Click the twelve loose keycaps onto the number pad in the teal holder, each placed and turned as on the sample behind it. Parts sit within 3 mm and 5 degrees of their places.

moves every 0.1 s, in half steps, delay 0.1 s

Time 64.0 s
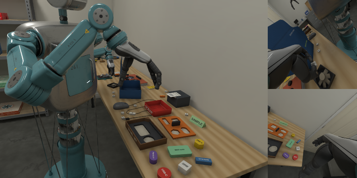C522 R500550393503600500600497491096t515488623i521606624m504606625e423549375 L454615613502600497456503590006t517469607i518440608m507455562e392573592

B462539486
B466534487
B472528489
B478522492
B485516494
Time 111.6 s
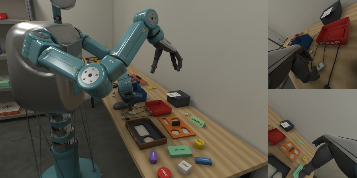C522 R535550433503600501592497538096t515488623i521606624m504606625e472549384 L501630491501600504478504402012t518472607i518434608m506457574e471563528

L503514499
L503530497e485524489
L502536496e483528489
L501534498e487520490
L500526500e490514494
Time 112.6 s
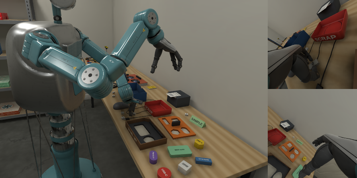C522 R535550433503600501592497538096t515488623i521606624m504606625e472549384 L502639490501600504478504402008t518470607i518437608m506457574e466570525

Lt500497500i501505500
Li500505500
Lt500501499i500502499
Lt500498497i500503497m500500497
Lt500495497i501504497
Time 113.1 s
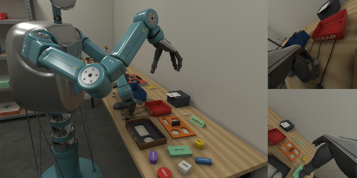C522 R535550433503600501592497538096t515488623i521606624m504606625e472549384 L502639490501600504478504402006t518469606i518440608m507457574e466570525

L500498500m500500497
L500492500t500495498i501507498m500500497
L501478498i501507497m500500497
L502460496m500500497
L511426500e525464517
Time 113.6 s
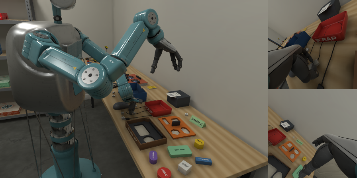C522 R535550433503600501592497538096t515488623i521606624m504606625e472549384 L502635490501600504478504402005t518469607i518439608m507457568e467569526

L524394510500498500500m500500497e544424525
L536384528e550400536
L546388547499498502500m500500497e544398546
L551398566e533404561
L551408582501502503500e524398568
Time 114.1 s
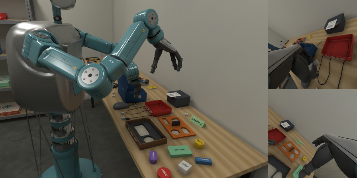C522 R535550433503600502592497538096t515488623i521606624m504606625e472549384 L512606499501600503479503402006t518469607i518439608m507457564e478545538

L546420597502508501500m500499498e513390579
L541428606500514500500e499398591
L531436613499520502500e485408600
L525442618501524503500e474430606
L517448622502524501500e462452612
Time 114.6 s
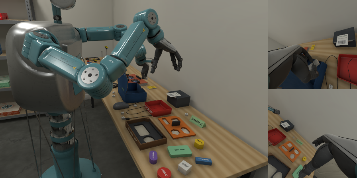C522 R535550433503600502592497538096t515488623i521606624m504606625e471549384 L521587528501600503465503406006t518469607i518439608m507456563e477520563

L511454626502526501500e450466616
L502458626502528501500e436470619
L495462628500530500500e422478615
L486470628500530500500e409498616
L477474629502530501500
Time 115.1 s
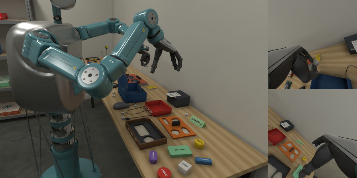C522 R535550433503600502592497538096t515488623i521606624m504606625e471549384 L521577562502600503442503419006t518469607i518439608m507456563e458514594

L466478629502530501500
L458482628502532501500
L444492624500532500500
L434498618500532500500
L423506609502532501500
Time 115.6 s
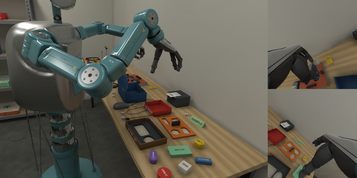C522 R535550433503600502592497538096t515488623i521606624m504606625e471549384 L508573595503600503421504439006t518469607i518439608m507456563e424523616

L412516598501532503500
L399530582499532502500e351572504
L390542563500530500500e355578485
L386556535500528500500
L386568514499528502500
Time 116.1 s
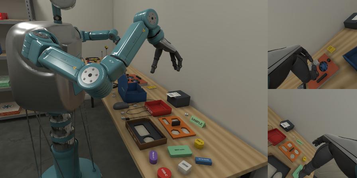C522 R535550433503600502592497538096t515488623i521606624m504606625e472549384 L478584614504600502406504467006t518469607i518439608m507456563e385542615

L395580493499524502500e383544447
L404588476500518500500e396534442
L418596462500510500500e419526445
L431602457499506502500e440512456
L453602457e471492481
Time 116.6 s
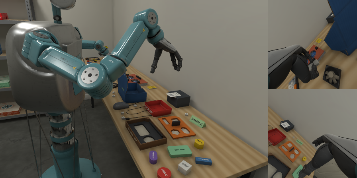C522 R535550433503600502592497538096t515488623i521606624m504606625e472549384 L457606607504600502402504478006t518469607i518439608m507456563e360550601

L470594462e490498494
L483570473e500512496
L493542484498500499500e500518494
L499520493
hold
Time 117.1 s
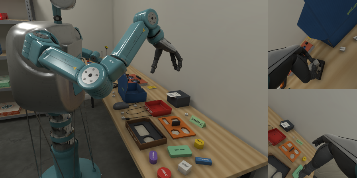C522 R535550433503600501592497538096t515488623i521606624m504606625e472549384 L453622600504600501402504479006t518469607i518439608m507456563e359552599

hold
hold
B504502500
B514506499
B525510499
B529512499
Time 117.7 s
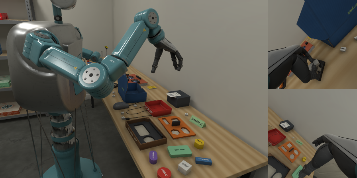C522 R538549434503600502592496538096t515488623i521606624m504606625e477549386 L457622602504600501402504479006t518469607i518439608m507456563e365552602

L504502502 B521508499
hold
hold
hold
hold
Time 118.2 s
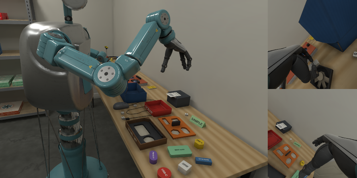C522 R545549437503600502593496538096t515488623i521606624m504606625e482549389 L464622605504600501402504479006t518469607i518439608m507456563e370552604

hold
hold
hold
hold
hold
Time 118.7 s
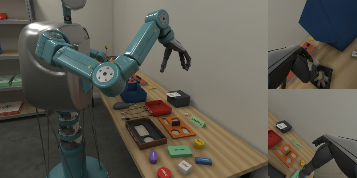C522 R545550437503600501593497538096t515488623i521606624m504606625e482549389 L464622605504600501402504479006t518469607i518439608m507456563e370552604

L494492508
L483486521
L466486545500498500500
L449488566500496500500
L434492585500494500500e484416502
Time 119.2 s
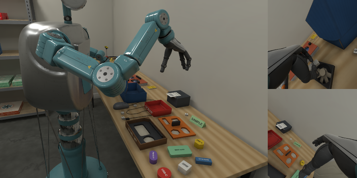C522 R546550437503600501593497538096t515488623i521606624m504606625e482549389 L457619614504600501403504478006t518469607i518439608m507456563e367542604

L430496592500494500500e499408508
L445498575500494500500
L466500551
L474500537500496500500e535444521
L472500541502494501500e512474507
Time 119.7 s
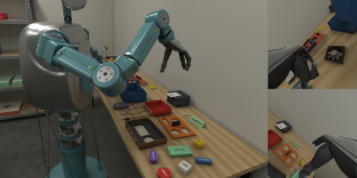C522 R546550437503600501593497538096t515488623i521606624m504606625e482549389 L445619630504600501404504474006t518469607i518439608m507456563e371521608

L473500539e464534477
L469502539500496500500e446566463
L451506560500496500500
L434510587499492502500
L425516599500492500500
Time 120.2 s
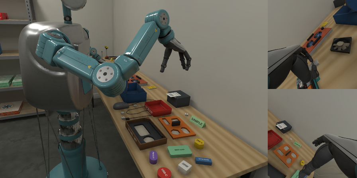C522 R546550437503600502593497538096t515488623i521606624m504606625e482549389 L435620644503600501405504469006t518469607i518439608m507456563e362536601

L425522599500492500500
L433530589500494500500
L443536576502494501500
L462538549
L481532525501498503500
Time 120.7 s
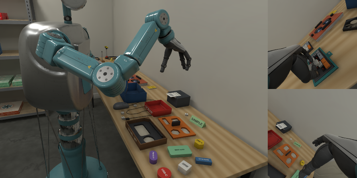C522 R546550437503600501593497538096t515488623i521606624m504606625e482549389 L418627667504600501407504463006t518469607i518439608m507456563e367553601

L494518510
L498508504
hold
L500500500
hold
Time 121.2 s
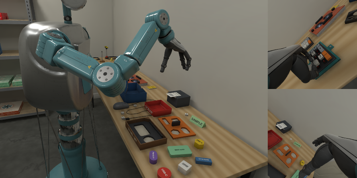C522 R546550437503600501593497538096t515488623i521606624m504606625e482549389 L416631669503600501407504463006t518469607i518439608m507456563e368555601

hold
L499504497496500500500
L500510496493498501500
L502512496
L501512498498500499500
L498510499
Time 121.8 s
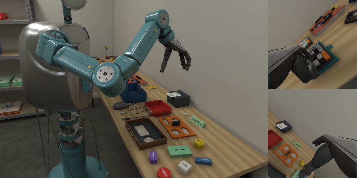C522 R546550437503600501593497538096t515488623i521606624m504606625e482549389 L416632668503600498408502462006t518469607i518439608m507456563e369556602

L498508499t499496498i501505497
L500506500t500499499i501502499
L500504500t500501500i500499500
L500502500t500502500
L500500500t500503500i499498500
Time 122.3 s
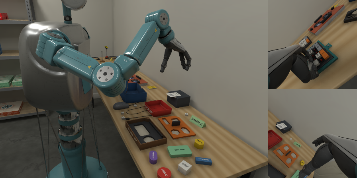C522 R546550437503600501593497538096t515488623i521606624m504606625e482549389 L416634668503600498407502462007t518469607i518439608m507456563e370557602

L500494500t500503500i499496500m500500501
L500488500t500498500i500500499m500501512
L498490504504500500500t500496499i501504499m500501511
L498498506506500500500t500498500i500502500
L498500504504500500500t500499499i500501500
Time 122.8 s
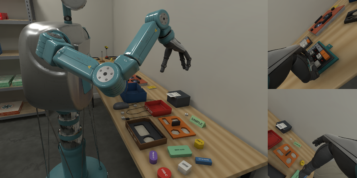C522 R546550437503600501593497538096t515488623i521606624m504606625e482549389 L416633668503600500408503462006t518469606i518439607m507457573e369556601

Lt500499500i500499500
hold
hold
L500502500t500498500i500503500
L499504502t500495500i500505500
L499504502
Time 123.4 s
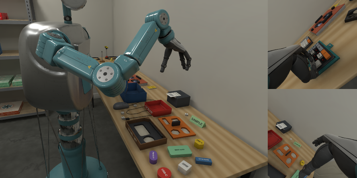C522 R546550437503600501593497538096t515488623i521606624m504606625e482549389 L416633669503600501408504462002t518466606i518441608m507457574e369556601

L500504500i501505500
L501504498i501505500
L500506500t500499500i501505500
L500508500t500498500i500504500
L500512500t500497500i500502500
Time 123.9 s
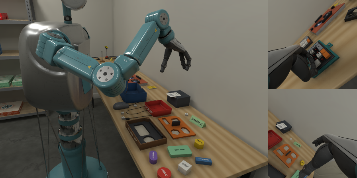C522 R546550437503600501593497538096t515488623i521606624m504606625e482549389 L416634669504600501408504462000t518462606i519448608m507457574e370557601

L500514500t500496500
L498520499t500496500
L498524499
L498526499t500501500
L496526498t500499500i500502500
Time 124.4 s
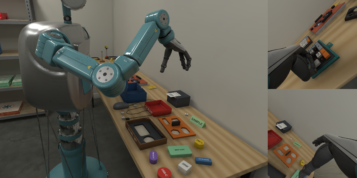C522 R545550436503600502593497538096t515488623i521606624m504606625e482549389 L416635669504600501408504462000t517460605i519449607m507457574e371559601

Lt501497499i501503499m500500497
L496524498t501495499i501504499
Lm500500497
Lm500500497
Lm500500497
L497524497
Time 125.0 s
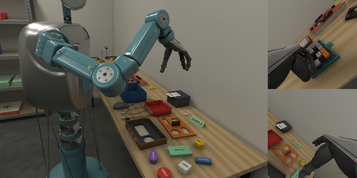C522 R545550436503600502593497538096t515488623i521606624m504606625e482549389 L416635669504600501408505462000t518460604i521449605m507456569e371559602

Lm500500497
hold
Lm500500497
hold
R501500503 L497522497m500499498
R501504492 L497506497
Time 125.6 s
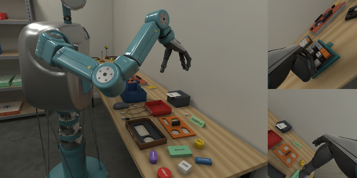C522 R545550436503600502593497538096t515488623i521606624m504606625e482549388 L416635669504600501408504462000t518460604i521449605m507456564e371559602

R500512474 L498488495m500499499
R497524445 L508468492t500499500i499500500m500500502
R496536414 L522450488502502501500t500507501i498492501m500501507e480456502
R497548391 L550434473502506501500t500512501i498486501m500501508e480438507
R497556382 L578424457500510500500t500511502i498487501m500501508e484428508
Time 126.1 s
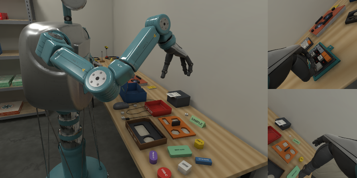C522 R545556422503600502593497538096t515488623i521606624m504606625e473553378 L419628667503600501407503463000t518463606i519445607m507456568e366549602

R497560377e461508464 L592424445498512499500e496426516
R496566379e437512454 L593430441498514499500t499502500
R496570394 L597434438500516500500t500501499
R496566414 L598434436501516498500
R499552445 L597436434499516497500
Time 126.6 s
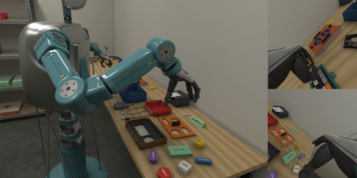C522 R544573392503600502593497538096t515488623i521606624m504606625e457556367 L444608652503600501403503475011t517472606i517434608m507457574e369531607

R500538474 L595440431498516499500
R500520494 L594440429500518500500
R500508500 L593440426500518500500
L591442425498518499500
R500500500500502500500 L590444423498518499500
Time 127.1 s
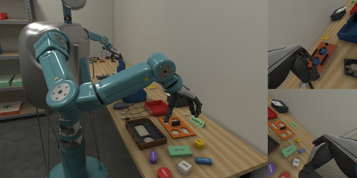C522 R544580387503600502593497538096t515488623i521606624m504606625e455557366 L469591633503600501400503491012t518472606i517434608m507457574e380521614

L589444420500518500500e560506527
L590442418500518500500e568516528
L588442417499518497500e575522527
L584444416499518497500
L583446413500518500500
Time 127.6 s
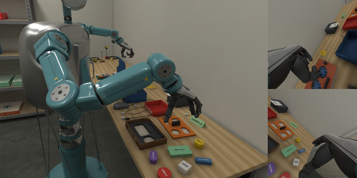C522 R544580387503600501593497537096t515488623i521606624m504606625e455557366 L494576611504600500400504507012t518472606i517434608m507457574e399525621

L582446411500518500500
L582444411500516500500
L579444409500516500500
L578446407498514499500
L574448405499512497500
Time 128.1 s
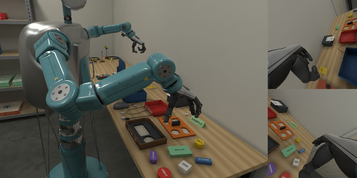C522 R544580387503600501593497537096t515488623i521606624m504606625e455557366 L515561587503600499403503523012t518472606i517434608m507457574e430530622

L567452411501512498500
L556458422500510500500
L539470442500506500500
L523482464e535488482
L511492485
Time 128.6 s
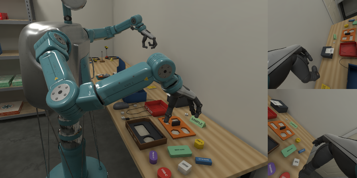C522 R544580387503600501593497537096t515488623i521606624m504606625e455557366 L530551568503600499405503531012t518472606i517434608m507457574e451529614

hold
L500500500
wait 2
Ri499500500m500493500
Ri497500500m500467494
Ri495500500m501445473
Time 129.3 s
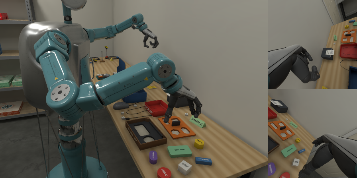C522 R544580387503600502593497537096t515488623i520606624m504593625e455558366 L531550566503600499405503531012t518472606i517434608m507457574e452528614

Ri495500500m502451457
Rm502474462
Rm501492479
hold
Rm500499494
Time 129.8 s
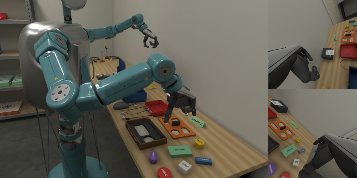C522 R544580387503600501593497537072t515488623i515605624m506543578e455558366 L531550566503600499405503531012t518472606i517434608m507457574e452528614

Rm500500496
hold
hold
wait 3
B500499504
B500498513
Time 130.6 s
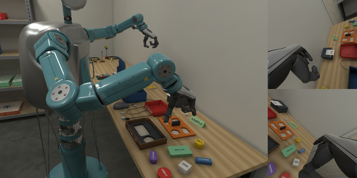C522 R545580388503600502593497538072t515488623i515605624m506543574e456558366 L530550567503600499405503530012t518472606i517434608m507457574e451528614

B500497523
B499495532
B499494541
B500493549
B500491556
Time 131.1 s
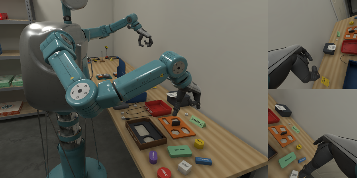C522 R559580407503600502586497552072t515488623i515605624m506543574e472558372 L516550583503600499401503515012t518472606i517434608m507457574e433528617

L502502501500502500500 B500490563
B500490568
B500490572
B500489575
B500488577
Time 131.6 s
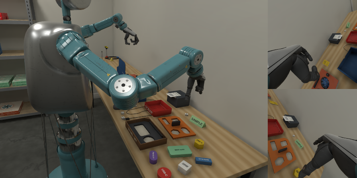C522 R574580443502600502570497571072t515488623i515605624m506543574e501558389 L490550602503600500400503491012t518472606i517434608m507457574e398528614

B500488578
B500489578
B500489576
B500489572
B499490568
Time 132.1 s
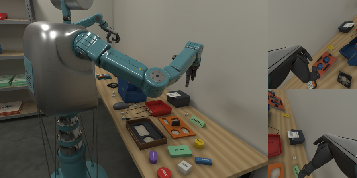C522 R580580489501600503546497589072t515488623i515605624m506543574e526557415 L453550616503600501408503462012t518472606i517434608m507457574e362529600

L501498498 B499491563
B500492557
B500492550
B500493542
L501500498 B500495533
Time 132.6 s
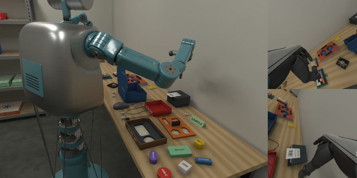C522 R576580521501600503526497596072t515488623i515605624m506543574e539558438 L425550619503600502418503443012t518472606i517434608m507457574e339528584

B500497523
B500498514
hold
hold
hold
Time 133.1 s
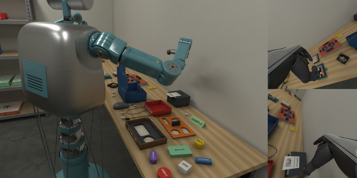C522 R574580529500600503522497598072t515488623i515605624m506543574e541558444 L418550619503600502421503439012t518472606i517434608m507457574e334528580

hold
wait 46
Ri500498501
R502506494t500506502i500488502
R505512489t500511501i500483499
R507524477t500511501i500487497
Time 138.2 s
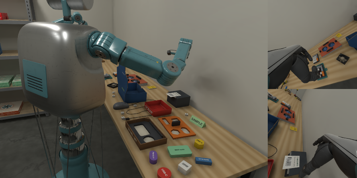C522 R575581528500600503522497598060t515493625i515593625m506543574e541558442 L418550619503600502421503439012t518472606i517434608m507457574e334528580

R512534466t500510499i500490489
R516542457t500509495i501489484
R517550453t500511489i501490487
R518552451t500512484i501490494
R518552451t500510487i501490499
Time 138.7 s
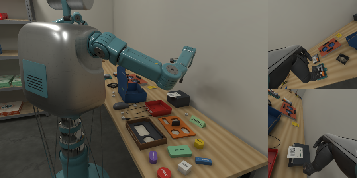C522 R579593516500600503522496598032t516512614i516575608m506543574e538559431 L418550619503600502421503439012t518472606i517434608m507457574e334528580

R517554453t501511492i501495499
R517554453t501509497i501495499
R517556453i500499500
R516556455t500499500i500497500m500500499
R514558456m501500500
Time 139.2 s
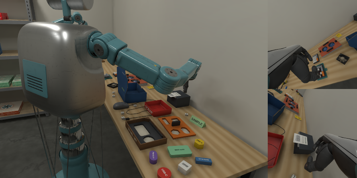C522 R583607504500600504522496598017t517524606i517567608m506543574e535560423 L418550619503600502421503439012t518472606i517434608m507457574e334528580

R515558459t500503500m500500501
R514560460m500500501
R513562464
R510560472t500500499i500499500m500500499
R506554481t501502499i501497499m500500498
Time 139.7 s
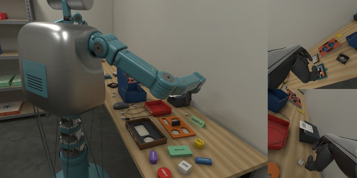C522 R587623494500600504522496598013t517526606i517566607m506543574e532566422 L418550619503600502421503439012t518472606i517434608m507457574e334528580

R505540489t500499500i500500501m500501500
R502526494t500502500i500499500m500501500
R501512498t500501501i499502501m500500501
R500504500i500501500
Ri500501500
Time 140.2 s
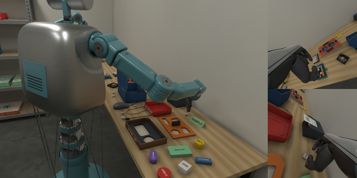C522 R588630492500600503522497598012t517528607i518566608m506544574e530569423 L418550619503600502421503439012t518472606i517434608m507457574e334528580

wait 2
R502516501
R502532501
R500538500500502500500
R500534500
R500526500
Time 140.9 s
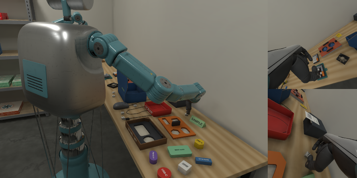C522 R588636492500600503523497597012t517528607i518566608m506544574e529572426 L418550619503600502421503439012t518472606i517434608m507457574e334528580

R500518500
hold
R500504500t500503500i500497500
Rt500505500i500495500
R500502500i501495500
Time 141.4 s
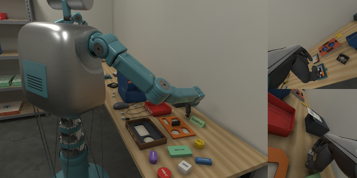C522 R588639492501600503523496597010t517529607i518564608m506544574e529573427 L418550619503600502421503439012t518472606i517434608m507457574e334528580

R500502500i501495500
Rt500498499i500499499
Rt500500498i500498498m500500499
R500502500t501502498i500497498m500500497
Ri500498499
